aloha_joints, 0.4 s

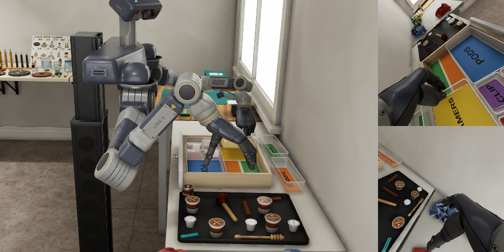R joints 94 70 -40 101 78 -104 -7, 351 -487 1069, 0 0 -100, 100 0 0, 96, tips 15 -12 123, 21 106 124, 4 106 125, -13 107 122, -28 104 102. L joints 47 72 -81 85 95 -78 -53, 483 154 890, -1 11 -99, -4 99 11, 0, tips 15 -41 124, 24 -53 126, 5 -53 124, -10 -43 56, -22 -42 51. Torso joints 541. Base. Camera 211 -1525 1531, 3 94 -33, 100 -2 2
[0.819, 1.259, -1.411, 1.479, 1.666, -1.365, -0.931, 0.00, 0.015, -0.041, 0.124, 0.024, -0.053, 0.126, 0.005, -0.053, 0.124, -0.010, -0.043, 0.056, -0.022, -0.042, 0.051, 1.643, 1.216, -0.705, 1.766, 1.369, -1.808, -0.126, 1.00, 0.015, -0.012, 0.123, 0.021, 0.106, 0.124, 0.004, 0.106, 0.125, -0.013, 0.107, 0.122, -0.028, 0.104, 0.102, 0.541, 0.000, 0.000, 0.000]

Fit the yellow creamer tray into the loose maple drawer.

[0.820, 1.225, -1.431, 1.466, 1.638, -1.345, -0.953, 0.00, 0.021, -0.082, 0.100, 0.018, -0.031, 0.114, 0.005, -0.036, 0.114, -0.010, -0.043, 0.056, -0.021, -0.041, 0.052, 1.643, 1.216, -0.705, 1.766, 1.369, -1.808, -0.126, 1.00, 0.015, -0.012, 0.123, 0.021, 0.106, 0.124, 0.004, 0.106, 0.125, -0.013, 0.107, 0.122, -0.028, 0.104, 0.102, 0.541, 0.000, 0.000, 0.000]
